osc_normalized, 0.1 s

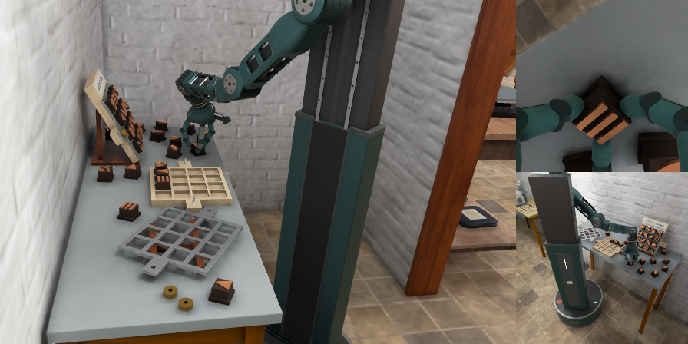R -75 -498 29, 3 -8 -100, 99 -14 4, 38, tips 0 -27 152, 23 14 151, -24 14 151. Base. Camera 1059 562 637, -75 -52 -41, -60 79 9

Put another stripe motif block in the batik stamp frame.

[-0.001, 0.000, 0.014, 0.000, 0.000, 0.000, 0.69, 0.000, 0.000, 0.000, 0.000, 0.000, 0.000, 0.000, 0.000, 0.000, 0.000, 0.000, 0.000]
